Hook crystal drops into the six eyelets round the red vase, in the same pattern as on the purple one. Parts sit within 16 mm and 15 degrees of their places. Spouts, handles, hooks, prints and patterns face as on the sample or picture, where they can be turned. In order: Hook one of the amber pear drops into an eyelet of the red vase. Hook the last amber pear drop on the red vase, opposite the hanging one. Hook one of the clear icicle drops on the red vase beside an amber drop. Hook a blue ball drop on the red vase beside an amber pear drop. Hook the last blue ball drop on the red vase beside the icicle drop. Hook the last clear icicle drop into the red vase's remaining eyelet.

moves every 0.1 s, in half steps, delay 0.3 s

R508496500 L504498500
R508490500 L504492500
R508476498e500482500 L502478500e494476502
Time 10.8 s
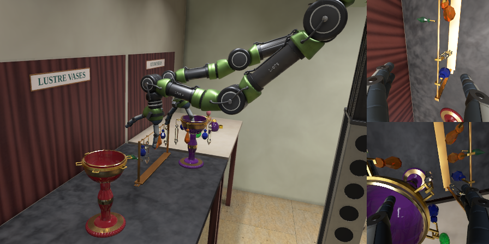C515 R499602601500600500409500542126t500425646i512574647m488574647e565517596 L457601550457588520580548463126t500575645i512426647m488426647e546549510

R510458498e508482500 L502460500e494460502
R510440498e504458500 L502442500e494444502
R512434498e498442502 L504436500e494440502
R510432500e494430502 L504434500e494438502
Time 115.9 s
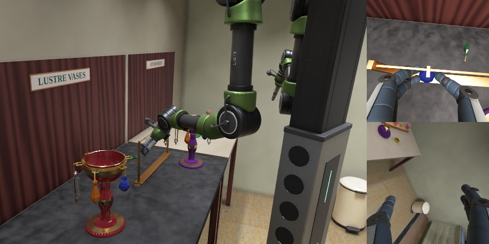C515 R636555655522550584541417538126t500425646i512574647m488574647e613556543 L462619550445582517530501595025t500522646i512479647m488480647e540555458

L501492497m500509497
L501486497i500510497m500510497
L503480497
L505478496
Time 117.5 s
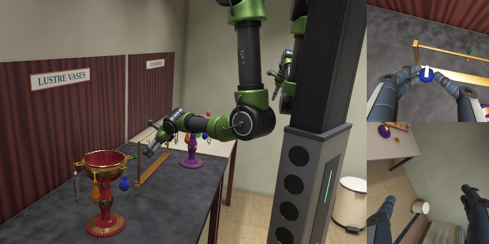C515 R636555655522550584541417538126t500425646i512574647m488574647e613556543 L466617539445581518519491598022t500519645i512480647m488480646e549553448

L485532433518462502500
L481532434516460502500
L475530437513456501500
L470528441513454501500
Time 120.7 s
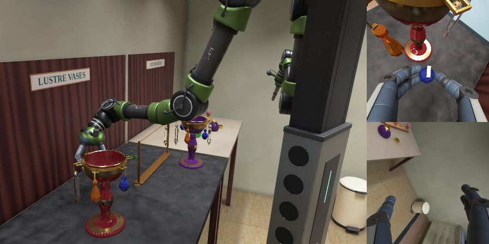C515 R636555655522550584541417538126t500425646i512574647m488574647e613556542 L419613487516584448408493461022t500520645i512480646m488481646e499548484

L488472464505452496500
L493474466503454497500
L497480471503460497500
L501486476503466497500
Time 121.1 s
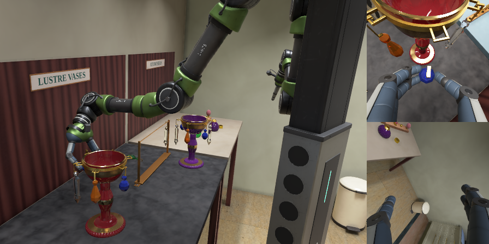C515 R636555655522550584541417538126t500425646i512574647m488574647e613556542 L416608481533584457423498436022t500520645i512480646m488481646e488542484

L502492484
L503494490502490499500
hold
hold
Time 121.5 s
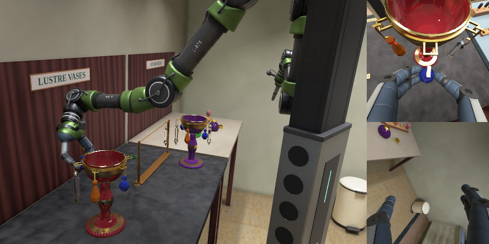C515 R636555655522549584541417538126t500425646i512574647m488574647e613556542 L416605477544584467440500420022t500520645i512480646m488481646e482539483

hold
hold
hold
L503498501
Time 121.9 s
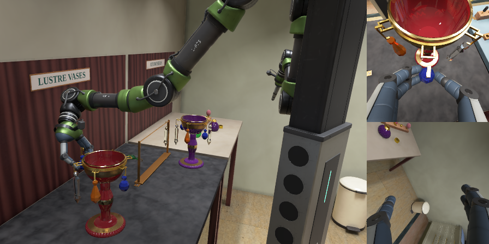C515 R636555655522549584541417538126t500425646i512574647m488574647e613556542 L416605476545584469442501418022t500520645i512480646m488481646e481539483

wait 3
L512500493500498500500
L523500487
L528500483
L526500484
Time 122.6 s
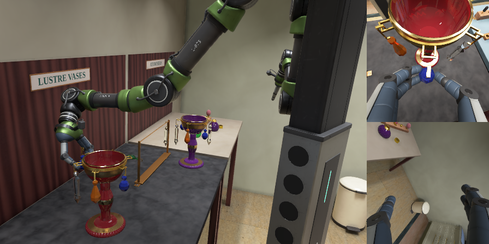C515 R636555655522549584541417538126t500425646i512574647m488574647e613556542 L416605476545584469442501419022t500520645i512480646m488481646e482539483

L517506489
L509512495
L504514499
L502512499
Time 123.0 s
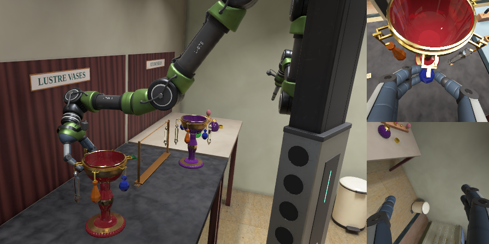C515 R636555655522549584541417538126t500425646i512574647m488574647e613556542 L420605474545584469443501418022t500520645i512480646m488481646e486542481

hold
hold
hold
L502500499t500492498i500508498m500507498
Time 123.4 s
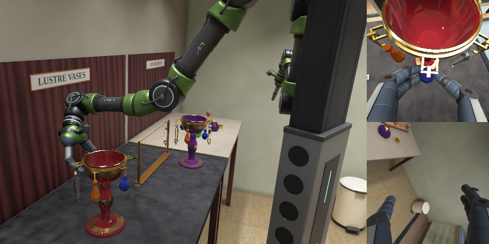C515 R636555655522550584541417538126t500425646i512574647m488574647e613556542 L420608474545584469443501418022t500520645i512480646m488481646e486542481

Lt500497499i500503499m500503499
Lt500501500i500499500m500499500
Lt500502500i500498500m500498500
L500496500t500503500i500496500m500496500
L498492501t500504500i500496500m500496500
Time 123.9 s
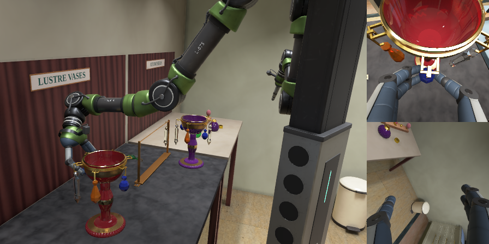C515 R636555655522549584541417538126t500425646i512574647m488574647e613556542 L420608474545584469443501418024t500521645i512480646m488480646e486542481

L493482505t500506500i500495500m500494500
L488474509m500496500
L483470522503504503500
L481470535504506505500
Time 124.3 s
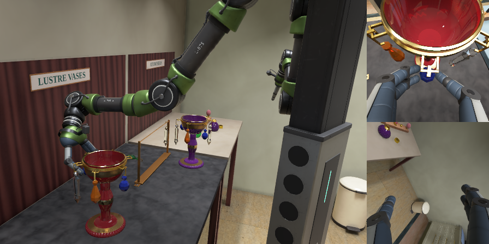C515 R636555655522549584541417538126t500425646i512574647m488574647e613556542 L420607474545584469443501418033t500525645i512475646m488476646e485542481

L482474552507512506500
L485476566507514506500
L488478580509518507500
L490480590510520509500t500497500i500503500m500503500
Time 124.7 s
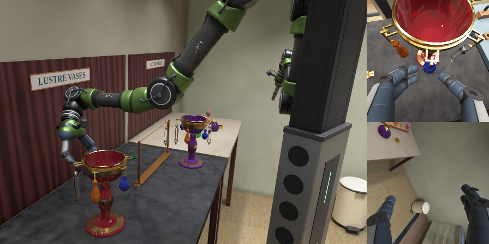C515 R636555655522549584541417538126t500425646i512574647m488574647e613556542 L416602480542585470440501420038t500528645i512473646m488473646e484540483

L494482601513524510500t500497499i500502500m500502500
L497482608515524511500t500497500i500502500
L504484614516526513500t500496499i500502500m500502500
L510484619518528512500t500492498i500506499m500505499
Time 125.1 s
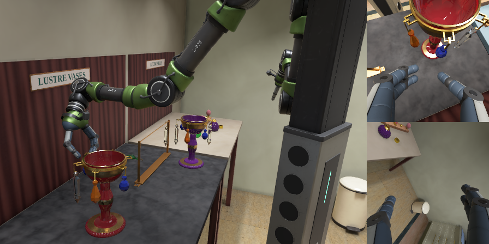C515 R636555655522549584541417538126t500425646i512574647m488574647e613556542 L414599494535589470431502428035t500527645i512475646m488475646e485540488

L516484623518530512500t500498500i500501500m500501500
L521484627517530511500t500502501
L529486628519530510500m500498501
L533488629519530510500t500503501
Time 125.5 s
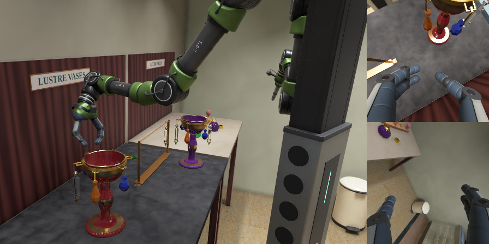C515 R636555655522550584541417538126t500425646i512574647m488574647e613556542 L414597515523594474420503440026t500521644i512478646m488478646e489540494

L541490628521530509500
L549492625521532509500
L557494624521532509500
L562496620521532509500
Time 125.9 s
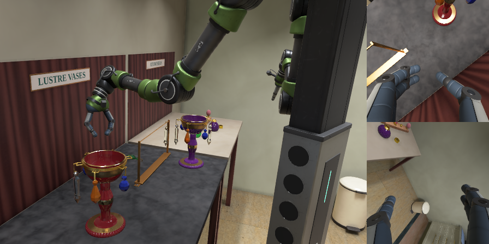C515 R636555655522550584541417538126t500425646i512574647m488574647e613556542 L419595537513597480410503456031t500525645i512477646m488476647e494540500

L567496618520530507500
L573496615521530505500
L578496611521530505500
L581498608520532503500
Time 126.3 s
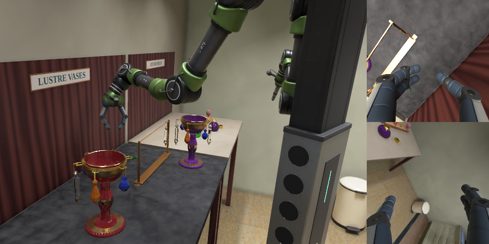C515 R636555655522550584541417538126t500425646i512574647m488574647e613556542 L429594559505599490403503474031t500525646i512477646m488476647e500542504

L586498604519530504500
L589498601518530502500
L591498596518528502500
L591498589517528500500
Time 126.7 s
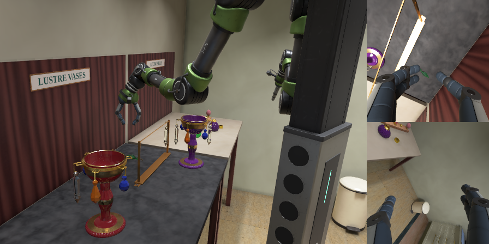C515 R636555655522550584541417538126t500425646i512574647m488574647e613556542 L442594579502600500400502493031t500525646i512477646m488476647e506542507

L589498581517526500500
L587500575516526498500
L582500567514524499500
L577502560513522499500
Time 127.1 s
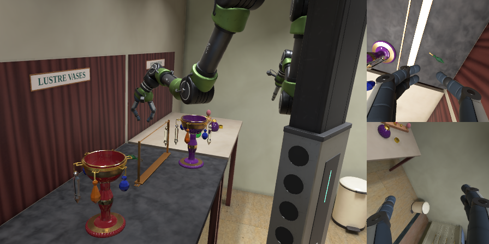C515 R636555655522550584541417538126t500425646i512574647m488574647e613556542 L458594595502600510400501509031t500525646i512477646m488476647e512542510

L569504550510518498500
L562508543510516498500
L549508532508514499500
L537510524506512500500
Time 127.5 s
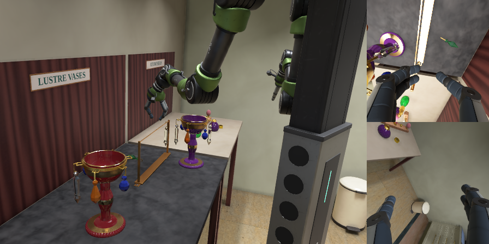C515 R636555655522550584541417538126t500425646i512574647m488574647e613556542 L472594607504599516403501523031t500525646i512477646m488476647e516542512

L524506512
hold
L504500499502500499500
hold
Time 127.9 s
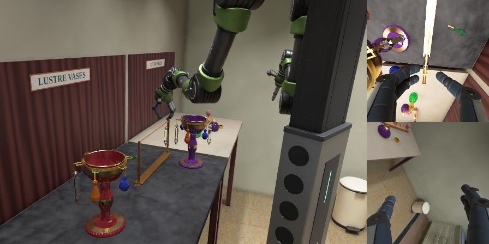C515 R636555656522550584541417538126t500425646i512574647m488574647e613556542 L479596612506598520405500530031t500525646i512477646m488476647e518542513

hold
hold
hold
L499498496
L498498494
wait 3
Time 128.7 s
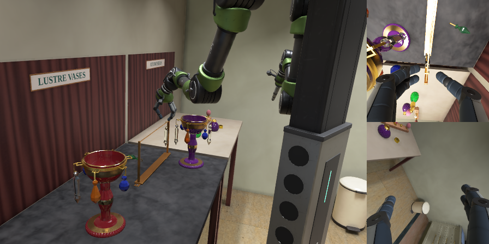C515 R636555655522550584541417538126t500425646i512574647m488574647e613556542 L479596612506598520405500530031t500525646i512477646m488476647e518542513

hold
L500516504
L502534510
L503558514
L504570516
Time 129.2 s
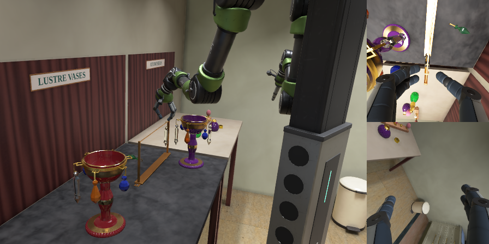C515 R636555655522550584541417538126t500425646i512574647m488574647e613556542 L479596612506598520405500530031t500525646i512477646m488476647e518542513

L504576516500500500500
L505574513
L505564509
L504550505t500496500i500503500m500504500
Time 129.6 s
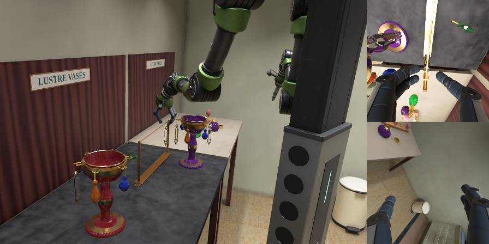C515 R636555655522550584541417538126t500425646i512574647m488574647e613556542 L480606615506598520405500530031t500525646i512477646m488476647e518540517

L501532504t500488500i500511500m500512500
L501518502t500497499i500502500m500502499
L500508500t500498500i500501500m500502500
Lt500496500i500504500m500505500
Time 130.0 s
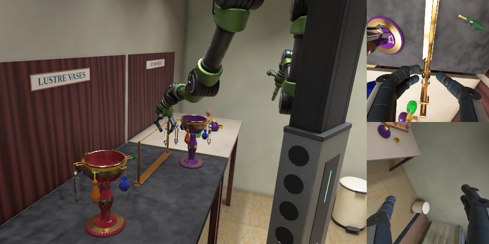C515 R636555656522550584541417538126t500425646i512574647m488574647e613556542 L480617617507598520405500530029t500523646i512478646m488477647e517536521

Lt500496500i500504500m500504500
L500498496t500495500m500505500
Lt500499500i500501500m500501500
Lt500496499i500502499m500503499
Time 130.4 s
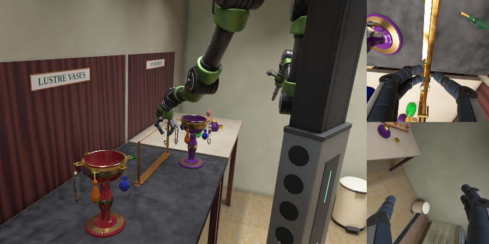C515 R636555655522550584541417538126t500425646i512574647m488574647e613556542 L480619617506598520405500530017t500517646i512483646m488483647e517536522

Lt500493497i500505498m500505498
L500498494t500494498
L496496484t500498499i500503499m500502499
L492496469
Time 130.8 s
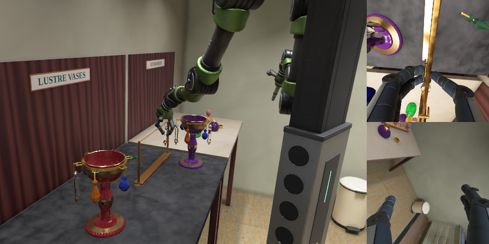C515 R636555655522550584541417538126t500425646i512574647m488574647e613556542 L480619617506598520405500530011t500514645i512485646m488486646e517536522

L487494451t500497499i500504499m500502500
L484496437
L479498429
L477498423t500496498m500503499
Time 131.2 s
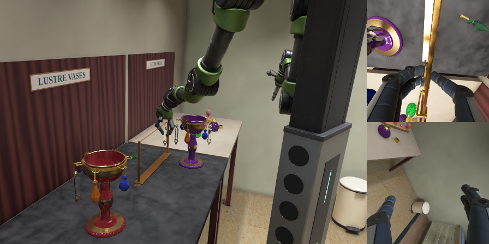C515 R636555656522550584541417538126t500425646i512574647m488574647e613556542 L480619615506598520405500530009t500513645i512486646m488488645e517539518

L474500418t500495498i500504499
L474498416
L476498415
L474498418
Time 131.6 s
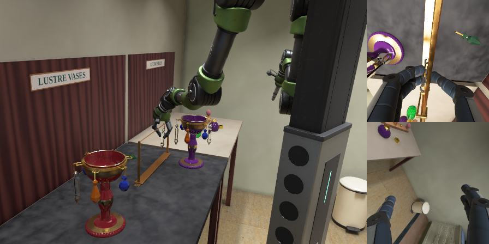C515 R636555655522550584541417538126t500425646i512574647m488574647e613556542 L476619603506598520405500530008t500512644i512486646m488488646e518546505

L478500423
L479500429
L482500438
L485500450
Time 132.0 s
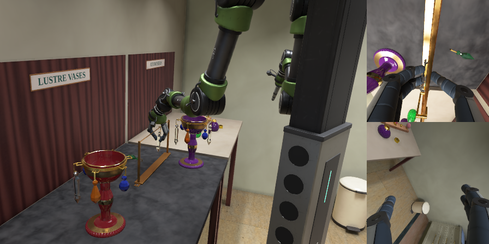C515 R636555655522550584541417538126t500425646i512574647m488574647e613556542 L472619589506598520405500530008t500512644i512486646m488488646e521551493

L490500468
hold
hold
hold
